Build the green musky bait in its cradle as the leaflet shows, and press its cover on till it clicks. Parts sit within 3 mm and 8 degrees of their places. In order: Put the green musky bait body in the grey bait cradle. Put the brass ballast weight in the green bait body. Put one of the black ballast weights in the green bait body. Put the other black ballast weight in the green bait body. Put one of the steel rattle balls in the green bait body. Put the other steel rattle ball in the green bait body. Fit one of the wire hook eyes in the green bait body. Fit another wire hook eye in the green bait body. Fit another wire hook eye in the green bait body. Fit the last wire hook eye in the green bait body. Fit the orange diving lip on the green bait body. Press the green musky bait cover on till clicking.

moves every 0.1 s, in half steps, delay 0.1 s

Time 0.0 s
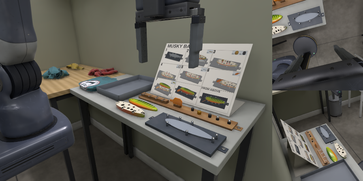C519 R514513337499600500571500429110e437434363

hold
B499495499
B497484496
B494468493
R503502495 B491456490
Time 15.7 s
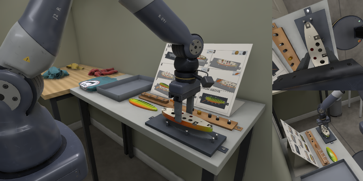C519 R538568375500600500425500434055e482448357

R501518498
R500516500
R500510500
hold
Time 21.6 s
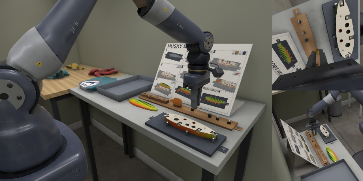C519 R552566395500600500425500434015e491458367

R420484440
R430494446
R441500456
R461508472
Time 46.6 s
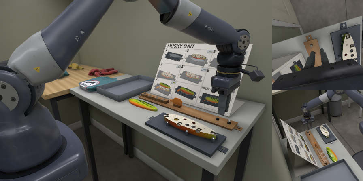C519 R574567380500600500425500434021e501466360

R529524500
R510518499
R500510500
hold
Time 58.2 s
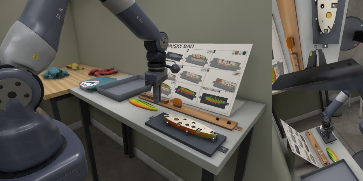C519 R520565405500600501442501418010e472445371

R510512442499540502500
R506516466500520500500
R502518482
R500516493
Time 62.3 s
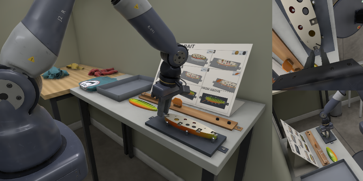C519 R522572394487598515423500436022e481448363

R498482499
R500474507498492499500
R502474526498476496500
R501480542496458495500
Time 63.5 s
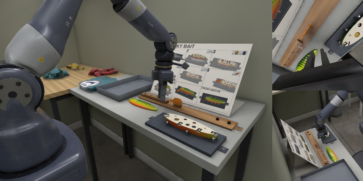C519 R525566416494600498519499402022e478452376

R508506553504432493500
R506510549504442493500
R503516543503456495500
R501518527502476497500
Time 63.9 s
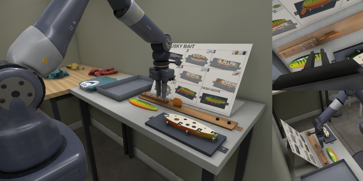C519 R526568428499600499562500422022e478456383

R501518510501490498500
R500512500
hold
hold
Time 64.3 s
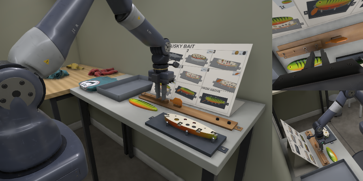C519 R527572430500600500568499427022e479458385

hold
hold
hold
R499498497
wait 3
R499506497500502500496
R499512497502504501500
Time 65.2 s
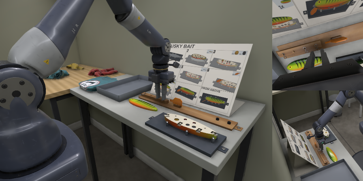C519 R527571430500600500568500426022e479458385

R499514497
R498510499500502500500
R498506499
hold
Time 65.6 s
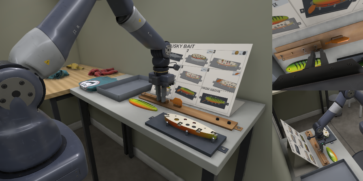C519 R526574430500600500566500425018e480460386

hold
hold
R498498499500500500491
hold
hold
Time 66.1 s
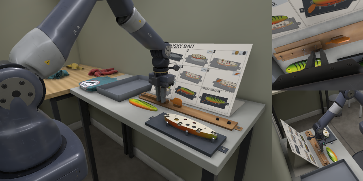C519 R526575430500600500566500425017e480460386

R499498497500500500497
hold
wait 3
R498486499
R499472494
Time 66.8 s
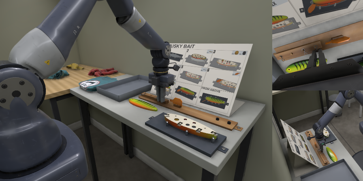C519 R526575430500600500566500425010e480460386

R501464477
R503464452
R504470426
R503478406
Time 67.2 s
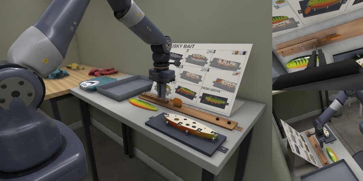C519 R527568425500600500566500425010e478455382

R504486397500502500500
R505490395
R505494395
R505496395
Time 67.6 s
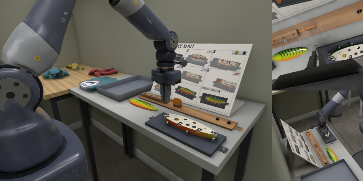C519 R528565404500600500565500424010e476448370

R504500392
R504502397
R505504410
R504508421
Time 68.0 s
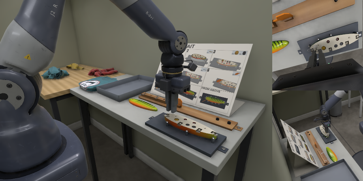C519 R529565382500600500565500424010e476444359

R502514446
R499518468
R500518486
R501516496
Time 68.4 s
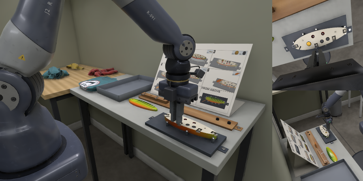C519 R529568370500600500566500424010e477444354

hold
hold
hold
hold
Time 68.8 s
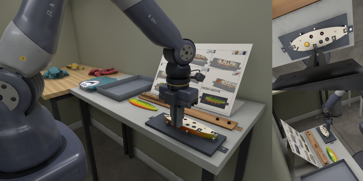C519 R529570369500600500565500424010e479445354

R498500499
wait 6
R499500502
hold
hold
hold
hold
R500504500
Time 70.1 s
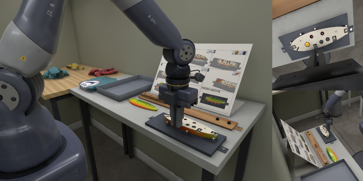C519 R529570369500600500565500424010e479445354

R500506500
R500506500
R501506498
hold
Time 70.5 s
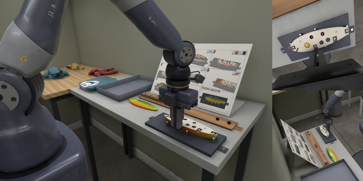C519 R529571370500600500565500424010e480445354

R498502499
R496502502
R495504504
R499502502
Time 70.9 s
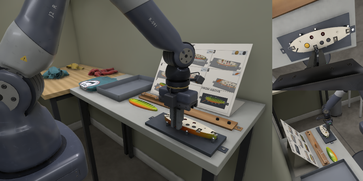C519 R529572370500600500565500424010e480446355

R503500499497502501500
R503500499494502506500
R500500500488500514500
R498498499480500523500
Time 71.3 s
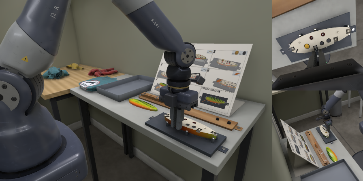C519 R529572370497600497565500424010e481447356

R498498499481500521500
R499500497491500511500
R499500497
hold
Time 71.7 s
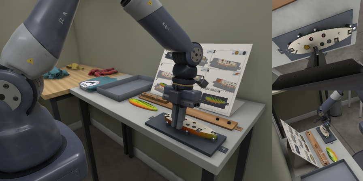C519 R529572370485598487565499424010e486451359

hold
R500498500500500500512
hold
R498500499
hold
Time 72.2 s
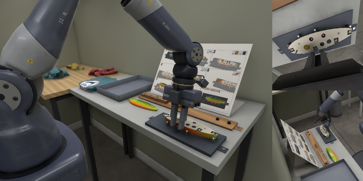C519 R530572370485598487565499424022e486451359

R498494499
R498482499
R497474512
R494472537501498498500
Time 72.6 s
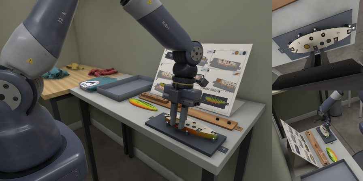C519 R529571370485598487565499424022e485450359

R490476565502498497500
R484482588505498496500
R483488602507498493500
R484492607507498493500
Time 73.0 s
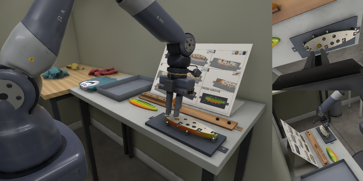C519 R528566383487598488566499425022e481448364

R484494607507498493500
R484498607510498492500
R482500606510498492500
R482504606508496491500
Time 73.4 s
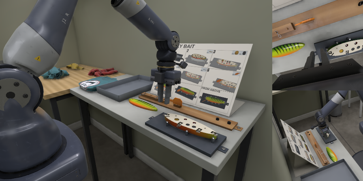C519 R524565406493600493567499426022e477450373

R484508603507496493500
R487510599508498496500
R488514583507500497500
R491520557505500496500
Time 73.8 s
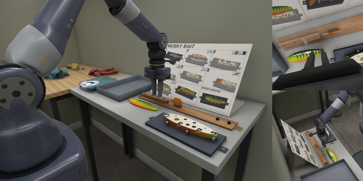C519 R521566429498600498569500427022e475454384

R494520534
R497518512
R500512500
hold
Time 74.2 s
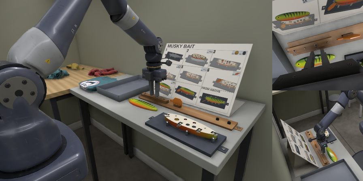C519 R520571438500600500569500427022e475458389

hold
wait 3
R498498496
hold
R499498497
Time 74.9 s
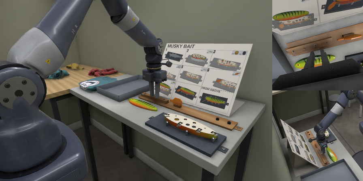C519 R520572437500600500569500427022e476459389

hold
hold
R499506497500492500495
R501512496500486500500
R501514496500490500500
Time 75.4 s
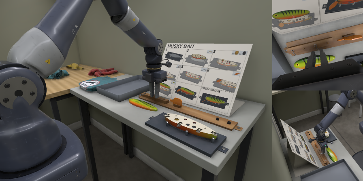C519 R520572437500600500571500430017e476459389

R499512497
hold
hold
hold
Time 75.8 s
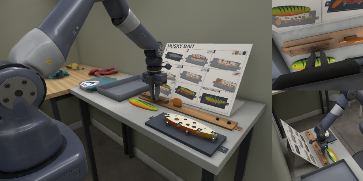C519 R520575437500600500573500432017e477460390

R499498497500500500492
hold
hold
R500498500500500500497
hold
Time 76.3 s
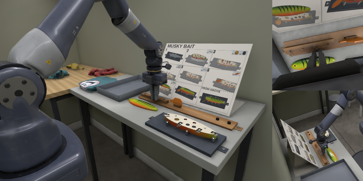C519 R520575437500600500573500432010e477460390

hold
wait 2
R501486498
R502472494
R511462473501492498500
